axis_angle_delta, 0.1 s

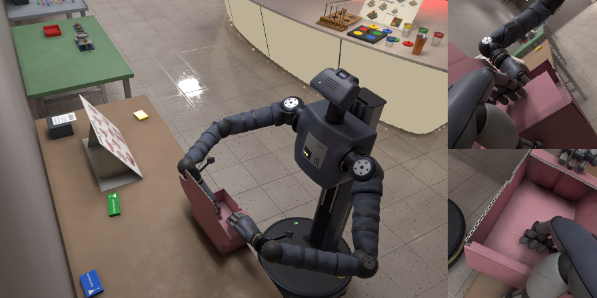R 534 -104 825, -27 -10 -96, -8 99 -8, 72, tips 15 4 125, 21 90 126, 4 90 125, -13 91 121, -28 92 108. L 517 93 886, 5 -57 -82, -6 82 -57, 70, tips 15 -4 125, 21 -89 126, 4 -89 125, -13 -90 122, -27 -92 108. Base. Camera 1040 853 2045, -38 -67 -64, -88 48 3

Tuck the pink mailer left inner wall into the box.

right position: -0.1 -0.1 -0.7; rotation: -0.82 0.57 0.09 1.4; gripper: 7.2; thumb: -0.1 0.0 -0.1; index: 0.0 0.0 0.0; middle: 0.0 0.0 0.0; ring: -0.2 0.5 0.1; little: 0.0 0.0 0.0
left position: 0.2 -0.4 -0.7; rotation: 0.99 0.10 0.00 9.1; gripper: 7.1; thumb: 0.0 0.0 0.0; index: 0.1 0.0 0.0; middle: 0.0 -0.1 0.0; ring: 0.0 0.0 0.0
